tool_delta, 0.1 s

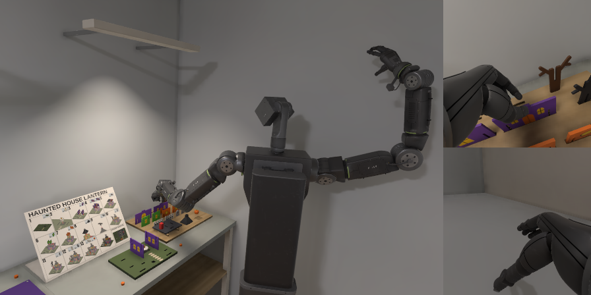R 621 -142 1184, -16 6 99, -45 -89 -2, 81, tips 13 -10 103, 18 89 104, 3 90 105, -11 90 102, -24 88 86. L -346 721 1641, 17 91 37, 87 4 -49, 6, tips 12 -26 104, 13 -52 105, 6 -37 62, -8 -34 55, -18 -33 50. Base. Camera 818, 1 21 98, 100 -6 0

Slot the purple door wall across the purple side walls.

R500500500i500500500m500500500r500500500l500500500 L497500507500500500501t500499500m500500499r500500500l500500499 B500500500
